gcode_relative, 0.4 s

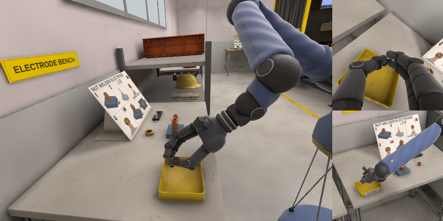R 843 186 97, 81 0 -59, 27 -88 38, 0, tips 0 -12 176, 15 5 176, -15 13 179. Base. Camera 813 608 425, 8 -92 -38, -100 -6 -8

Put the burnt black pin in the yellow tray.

G91 G1 X1.0 Y-2.0 Z-36.6
